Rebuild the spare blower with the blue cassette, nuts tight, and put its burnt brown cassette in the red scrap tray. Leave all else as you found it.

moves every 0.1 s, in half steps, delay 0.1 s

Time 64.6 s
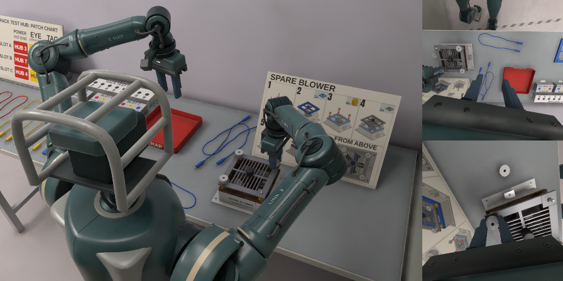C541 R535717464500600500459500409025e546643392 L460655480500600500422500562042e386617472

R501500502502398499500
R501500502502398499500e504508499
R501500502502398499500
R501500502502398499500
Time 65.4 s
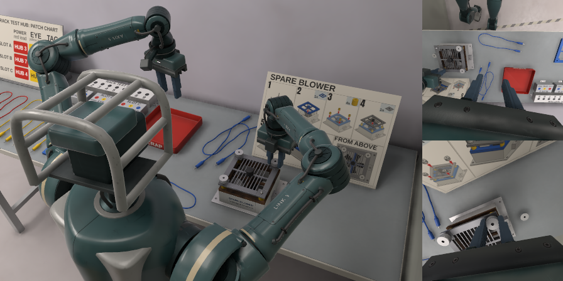C541 R536717464500600499586500449025e549648392 L460655480500600500422500562042e386617472

R501500502503400500500
R501500502503400500500
R501498502503398500500e503504498
R501498502502398499500
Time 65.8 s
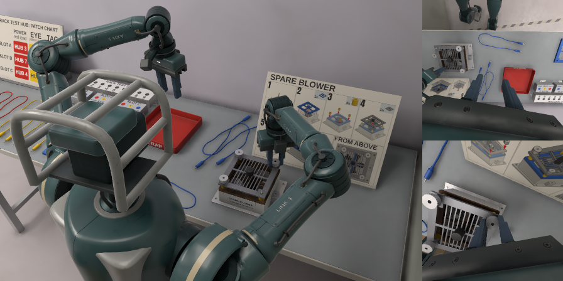C541 R536717464500600499597501524025e550651392 L460655480500600500422500562042e386617472

R501498502502398499500
R501498502503398500500
R501498502503400500500
R501498502502400499500
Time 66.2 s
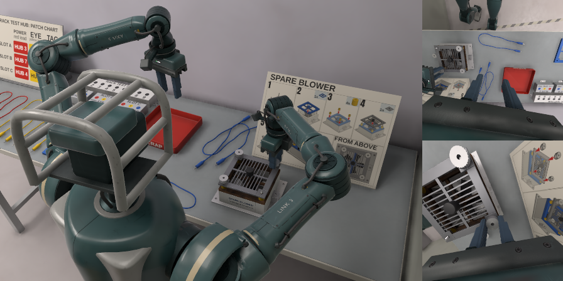C541 R536717464500600499544501590025e551654392 L460655480500600500422500562042e386617472

R501498502502398499500
R501498502504398499500e503502498
R501498502504398499500
R501498502502398499500
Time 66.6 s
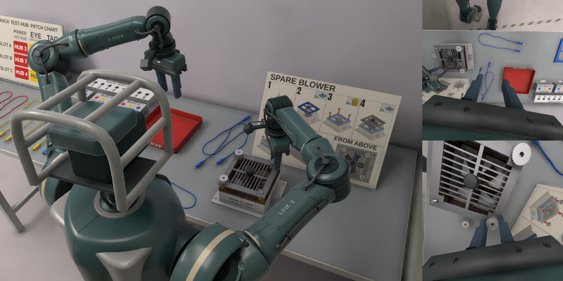C541 R536717464500600499468500595025e551655391 L460655480500600500422500562042e386617472

R501498502502400499500
R501498502502400499500
R501498502502404499511
R501498502502438499500
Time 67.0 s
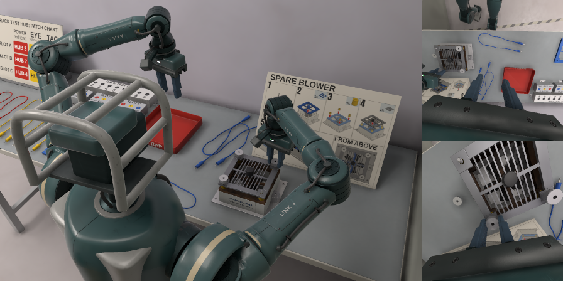C541 R536716464500600499412500547028e551657392 L460655480500600500422500562042e386617472

R500500500502482499500
R499502498500536500500
R499500498500580500500e499488498
R500500500500598500500
